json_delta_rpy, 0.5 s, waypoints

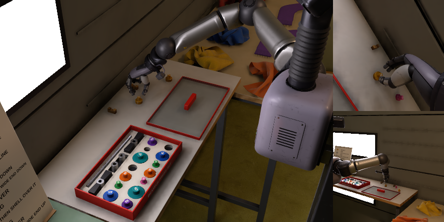R 597 -168 49, 0 1 -100, 96 27 0, 23, tips 13 22 104, 20 57 106, 5 58 105, -8 34 55. Base. Camera -40 882 914, 35 -71 -61, -89 -45 0

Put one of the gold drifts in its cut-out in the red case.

{"arm": {"position": {"x": 1.3, "y": -1.2, "z": -12.4}, "rotation": {"roll": 0.0, "pitch": -0.1, "yaw": -0.2}, "grip": 0.23, "thumb": {"thumb_x": 0.0, "thumb_y": 3.0, "thumb_z": -0.5}, "index": {"index_x": -0.5, "index_y": -4.0, "index_z": -1.0}, "middle": {"middle_x": 0.0, "middle_y": -2.0, "middle_z": -1.0}, "ring": {"ring_x": 0.0, "ring_y": 0.0, "ring_z": -1.0}}, "base": {"forward": 0.1, "left": 0.2, "turn_left": 0.0}}
